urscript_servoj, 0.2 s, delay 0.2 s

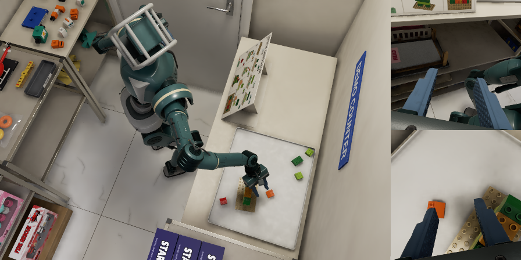R joints 32 117 -68 107 -119 51 100, 245 -691 119, 8 -56 -82, -99 -15 0, 46. L joints -44 31 45 137 -68 87 -69, 220 249 144, 23 -85 -47, -97 -26 0, 46. Torso joints 384. Base. Camera -132 -941 1741, 14 37 -92, 89 -45 -5
servoj([0.5574, 2.0349, -1.1941, 1.8696, -2.0738, 0.8827, 1.7460]) # right
rq_move(149) # right
servoj([-0.7616, 0.5451, 0.7813, 2.3934, -1.1941, 1.5129, -1.1966]) # left
rq_move(148) # left
set_torso([0.384])
set_base([0.000, 0.000, 0.0000])

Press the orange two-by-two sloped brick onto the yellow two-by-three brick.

servoj([0.5434, 2.0571, -1.2277, 1.8017, -1.9499, 0.6357, 1.3645]) # right
set_base([0.000, 0.000, 0.0001])
